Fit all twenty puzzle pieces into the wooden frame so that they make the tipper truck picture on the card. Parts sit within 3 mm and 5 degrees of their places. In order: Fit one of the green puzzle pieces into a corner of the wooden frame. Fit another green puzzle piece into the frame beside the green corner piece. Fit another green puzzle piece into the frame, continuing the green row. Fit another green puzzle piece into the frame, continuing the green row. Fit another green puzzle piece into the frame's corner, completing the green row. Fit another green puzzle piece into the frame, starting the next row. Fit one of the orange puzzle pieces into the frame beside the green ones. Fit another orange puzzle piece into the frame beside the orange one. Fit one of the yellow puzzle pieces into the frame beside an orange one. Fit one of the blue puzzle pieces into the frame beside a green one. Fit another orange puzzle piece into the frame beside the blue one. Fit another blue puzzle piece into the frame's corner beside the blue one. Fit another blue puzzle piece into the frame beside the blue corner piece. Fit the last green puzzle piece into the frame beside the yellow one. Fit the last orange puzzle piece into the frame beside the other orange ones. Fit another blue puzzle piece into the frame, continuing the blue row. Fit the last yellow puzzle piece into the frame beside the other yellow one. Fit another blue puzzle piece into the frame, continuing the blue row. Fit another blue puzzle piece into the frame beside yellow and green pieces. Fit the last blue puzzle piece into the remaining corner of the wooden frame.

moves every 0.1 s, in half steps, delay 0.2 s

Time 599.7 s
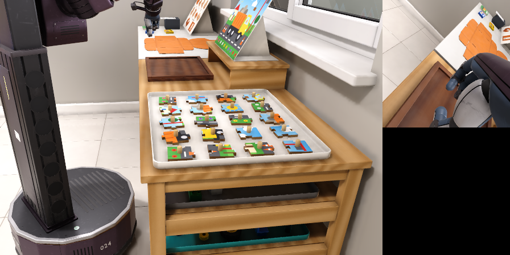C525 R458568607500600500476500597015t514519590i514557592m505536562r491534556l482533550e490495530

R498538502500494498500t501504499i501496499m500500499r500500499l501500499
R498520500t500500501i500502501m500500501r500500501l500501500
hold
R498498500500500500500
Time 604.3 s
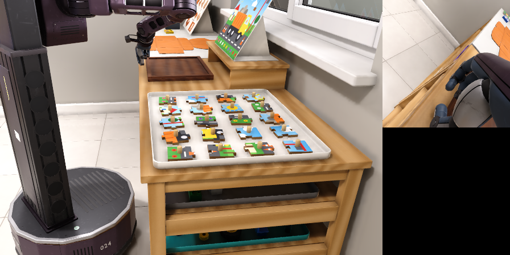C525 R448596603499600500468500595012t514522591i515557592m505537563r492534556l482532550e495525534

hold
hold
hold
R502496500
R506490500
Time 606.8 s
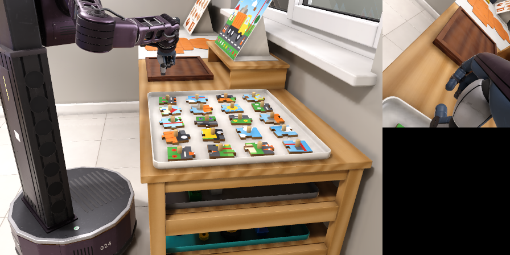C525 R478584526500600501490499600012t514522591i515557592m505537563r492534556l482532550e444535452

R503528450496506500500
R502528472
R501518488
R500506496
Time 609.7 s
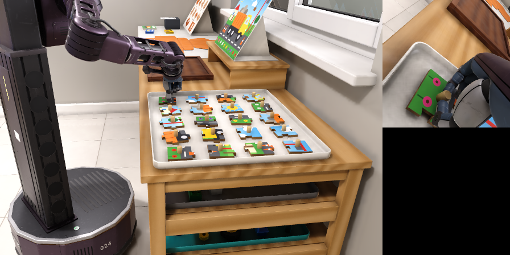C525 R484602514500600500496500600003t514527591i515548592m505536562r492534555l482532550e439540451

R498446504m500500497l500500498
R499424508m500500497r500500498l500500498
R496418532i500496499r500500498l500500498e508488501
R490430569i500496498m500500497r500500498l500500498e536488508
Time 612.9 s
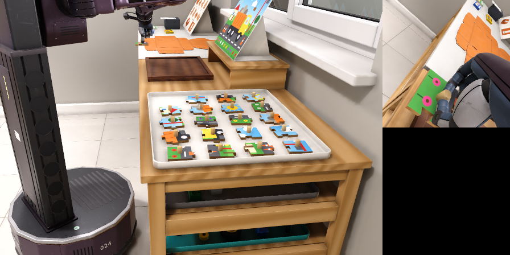C525 R447579638499600500491500600002t515528590i515547591m505537555r492535548l482534544e486518560

hold
R496498498
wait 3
R498526502502496500500
R500548502506492502500
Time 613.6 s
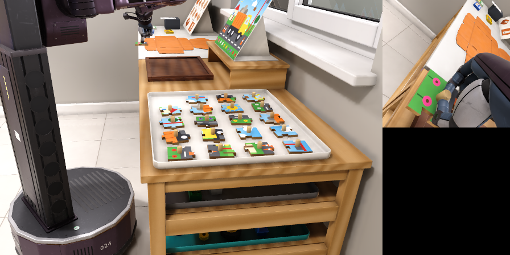C525 R447579638499600500490500600002t515528590i515547591m505537555r492535548l482534544e486518560

R500552502
R502538500
R498520500
R498508500
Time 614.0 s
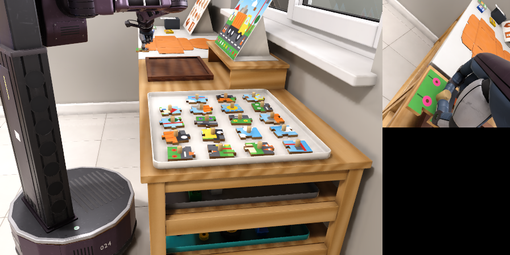C525 R447587638498600503487497599002t515528590i515547591m505537555r492535548l482534544e486524560

hold
hold
Rt499503499i501495498l500500499
R500500500
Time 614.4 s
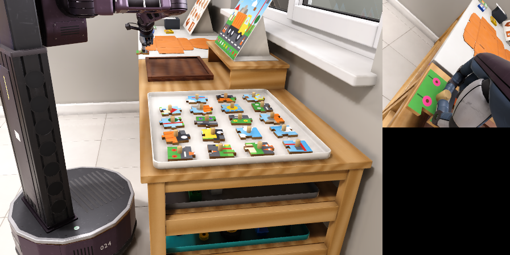C525 R447589638498600503487497599002t515528590i515547591m505537555r492535548l482534544e486526560

R502504496502500500500
R504508494
R502508496
R500506500
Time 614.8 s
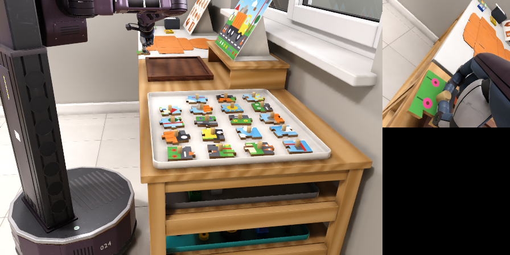C525 R448590638498600504487496599002t514527590i516547592m505537555r492535548l482534544e487526559

R498506502
R496508500
R496510500
R496508500
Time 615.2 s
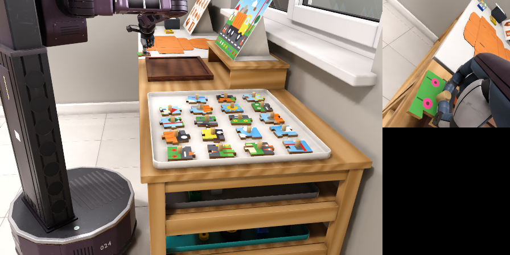C525 R448591638498600504487496599002t514527590i516547592m505537555r492535548l482534544e487528559

hold
R498500500t501504499
hold
hold
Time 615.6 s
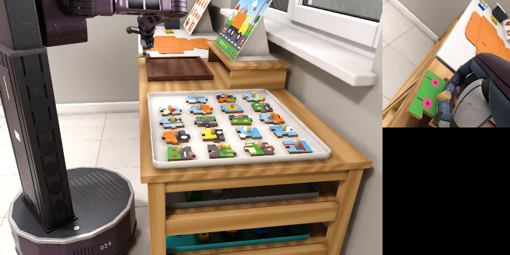C525 R448593638498600504487496599002t514527590i516547592m505537555r492535548l482534544e487529559

R498504502500502500500
R496508504500506500500i501497498
Rt500501499i500499499
Rt500499500i500501500
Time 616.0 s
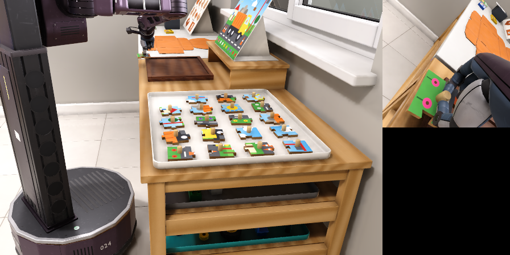C525 R448593638498600504488496599002t514527591i516547592m505537555r492535548l482534544e487529559

R498500500t500496500i499503500
Rt500494501i500505500e500496500
Rt500493501i499509500m500499503r500499503l501499502
Rt500498500i499507500m500500505r500499504l501499505
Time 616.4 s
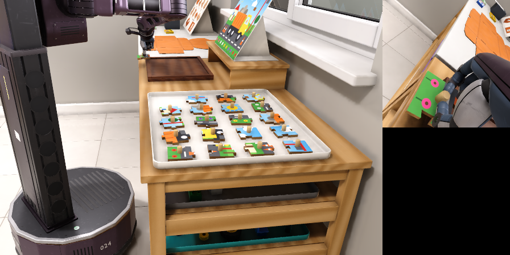C525 R448594638498600504490496599006t514525591i515549592m505537555r492535548l482534544e486530559

Rm500499506r500499503
Rl500499502
Rm500500503r500500502l500500501
R498496500l500500502
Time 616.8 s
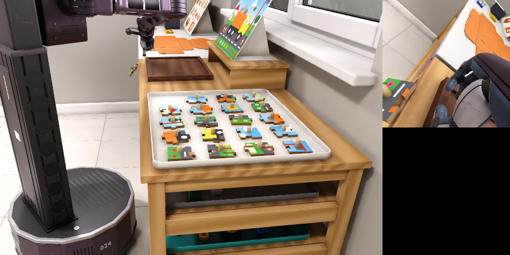C525 R448594638498600504490496599013t514521591i514557592m505536560r492534552l482533548e486530559

R498480500
R500462496r500500502
R512456471500506498500
R528458442500510498500e526468443
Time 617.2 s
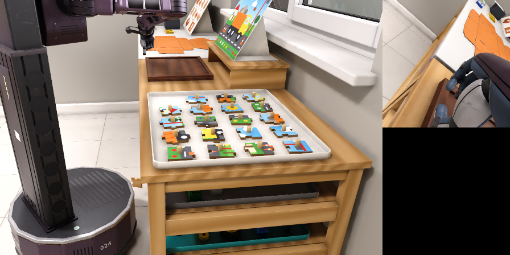C525 R448592638498600504490496599013t514521591i514557592m505537562r492534554l482533550e486529559

R543470417500516500500e533478416
R550482401498518500500e530486398
R555492395498520500500e527496385
R555498395498520500500e517500383
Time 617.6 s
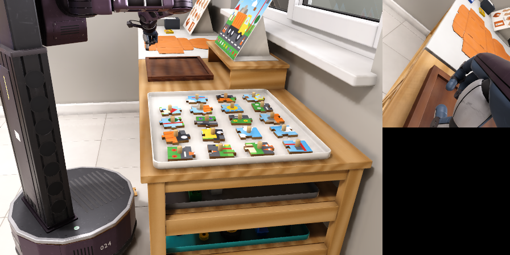C525 R455584625499600504498496600013t514521591i514557592m505537562r492534555l482533550e491524549

R553500395498522500500e510502378
R553502393498522500500e500500376
R553500391498522500500e488500371
R553500393498522500500e478500372
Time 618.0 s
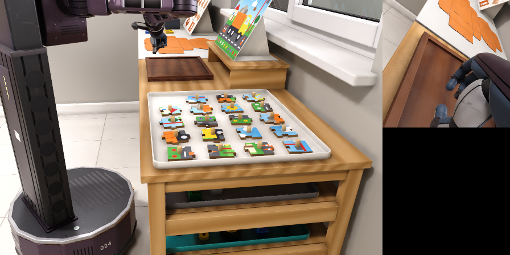C525 R466584604500600504512496599013t514521591i514557592m505537562r492534555l482533550e495524525

R553500395498522500500e466502374
R555498395498522500500e454502375
R553500393498524500500
R553500393498524500500
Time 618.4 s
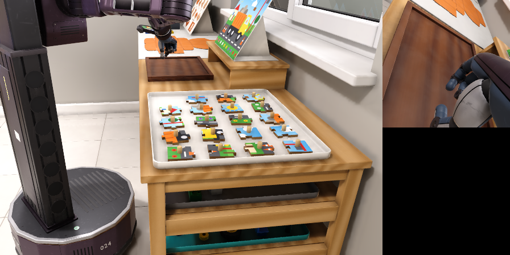C525 R477584583500600504527496596013t514521591i514557592m505537562r492534555l482533550e491524499

R553500395498524500500
R555498395498524500500
R553498395498526500500
R551500393498526500500e414514427
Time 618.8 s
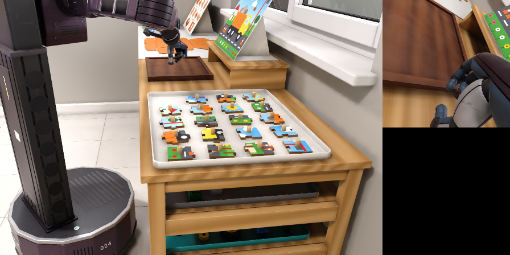C525 R489584561500600503543497590013t514521591i514557592m505537562r492534555l482533550e478525475

R551500395498526500500e418518439
R553500395498528500500e425510449
R551500395498528500500e434502462
R551500393498528500500e440500468
